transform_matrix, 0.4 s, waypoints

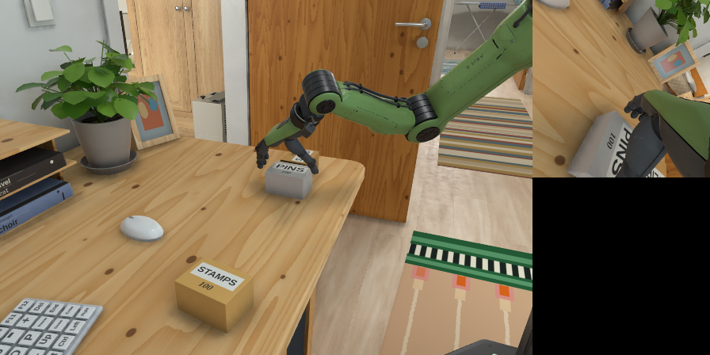R 469 -453 831, -27 -14 -95, 64 -77 -7, 96, tips 14 -22 118, 21 115 119, 4 114 121, -13 115 117. Camera 852 339 1224, -35 -83 -43, -92 39 0
matrix: 0.720 0.637 -0.275 0.469 0.627 -0.767 -0.135 -0.453 -0.297 -0.074 -0.952 0.831; gripper: 0.096; thumb: 0.014 -0.022 0.118; index: 0.021 0.115 0.119; middle: 0.004 0.114 0.121; ring: -0.013 0.115 0.117

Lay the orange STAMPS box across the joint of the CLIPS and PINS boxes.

matrix: 0.720 0.636 -0.277 0.470 0.625 -0.768 -0.140 -0.454 -0.302 -0.073 -0.950 0.848; thumb: 0.015 -0.021 0.118; middle: 0.004 0.115 0.121
